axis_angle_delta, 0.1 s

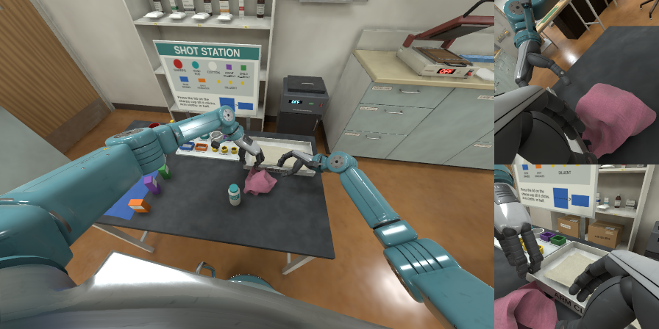R 550 -33 76, -22 60 -77, 94 34 0, 37, tips 15 20 124, 21 72 125, 5 73 125. L 551 100 78, -1 0 -100, 3 100 0, 30, tips 15 -24 125, 21 -69 125, 4 -69 125. Base. Camera 125 17 609, 61 14 -78, 22 -98 0

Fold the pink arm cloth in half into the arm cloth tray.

right position: 0.0 0.0 0.0; gripper: 3.7; thumb: 0.1 0.0 0.0; index: 0.0 0.0 0.0; middle: 0.0 -0.1 0.0
left position: 0.2 -0.2 -0.3; rotation: 0.02 -0.19 -0.98 2.8; gripper: 3.0; thumb: 0.0 0.0 0.0; index: 0.0 0.0 0.0; middle: 0.0 0.0 0.0
base: 0.0 0.0 0.0
